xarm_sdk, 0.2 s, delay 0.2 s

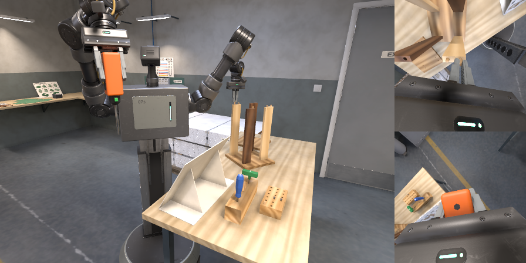R 614 -142 602, 42 12 -90, 27 -96 0, 42. L -65 533 405, 0 0 -100, -6 -100 0, 6. Base. Camera 1234 -88 636, -92 26 -30, 27 96 1
right.set_servo_cartesian([613.9, -142.2, 602.4, 179.9, -25.8, 15.7])
right.set_gripper_position(323)
left.set_servo_cartesian([-65.1, 533.0, 405.2, -179.9, -0.1, -3.6])
left.set_gripper_position(47)
base.move(0.0, 0.0, 0.0)

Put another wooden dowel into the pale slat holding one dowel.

right.set_servo_cartesian([613.0, -142.2, 603.4, 179.9, -25.9, 15.7])
right.set_gripper_position(246)
left.set_servo_cartesian([-65.5, 533.5, 401.6, -179.9, 0.0, -3.6])
left.set_gripper_position(0)
